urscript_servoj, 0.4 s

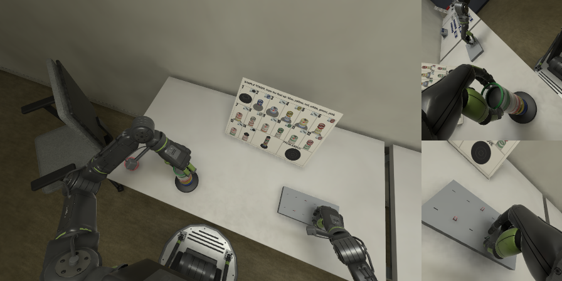R joints 4 75 -29 110 41 -42 44, 422 -394 37, 0 1 -100, 100 -2 0, 4, tips 15 33 124, 16 62 125, 6 43 74, -10 40 66, -21 40 59. L joints 40 45 -29 113 93 -94 -44, 383 172 194, 0 0 -100, 10 100 0, 50, tips 15 -15 124, 24 -80 126, 6 -81 125, -11 -43 56, -22 -42 51. Torso joints 460. Base. Camera 224 -10 877, 41 15 -90, 35 -94 0
servoj([0.0621, 1.3107, -0.5045, 1.9246, 0.7150, -0.7363, 0.7617]) # right
rq_move(244) # right
set_thumb([0.015, 0.033, 0.124]) # right
set_index([0.016, 0.062, 0.125]) # right
set_middle([0.006, 0.043, 0.074]) # right
set_ring([-0.010, 0.040, 0.066]) # right
set_little([-0.021, 0.040, 0.059]) # right
servoj([0.7025, 0.7903, -0.5035, 1.9697, 1.6259, -1.6428, -0.7765]) # left
rq_move(122) # left
set_thumb([0.015, -0.015, 0.124]) # left
set_index([0.024, -0.080, 0.126]) # left
set_middle([0.006, -0.081, 0.125]) # left
set_ring([-0.011, -0.043, 0.056]) # left
set_little([-0.022, -0.042, 0.051]) # left
set_torso([0.460])
set_base([0.000, 0.000, 0.0000])

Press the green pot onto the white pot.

servoj([0.0646, 1.3087, -0.5055, 1.9228, 0.7164, -0.7380, 0.7585]) # right
rq_move(237) # right
set_thumb([0.015, 0.031, 0.125]) # right
set_index([0.015, 0.062, 0.126]) # right
set_little([-0.022, 0.040, 0.058]) # right
servoj([0.6843, 0.7894, -0.5096, 1.9618, 1.6111, -1.6293, -0.7958]) # left
rq_move(162) # left
set_thumb([0.017, -0.046, 0.117]) # left
set_index([0.022, -0.064, 0.123]) # left
set_middle([0.006, -0.067, 0.122]) # left
set_little([-0.022, -0.041, 0.051]) # left
set_base([0.000, 0.000, -0.0003])
